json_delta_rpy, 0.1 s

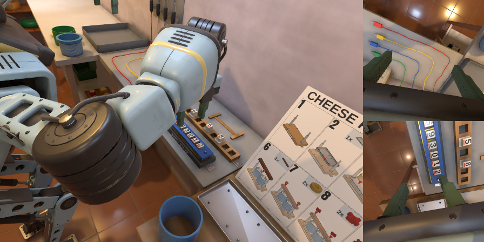R 426 -483 146, 0 1 -100, 98 -20 0, 58. L 498 32 289, 0 0 -100, 0 100 0, 110. Base. Camera 71 -757 506, 58 50 -64, 71 -70 10

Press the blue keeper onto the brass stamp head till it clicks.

{"right": {"position": {"x": -2.3, "y": -1.9, "z": 0.7}}}
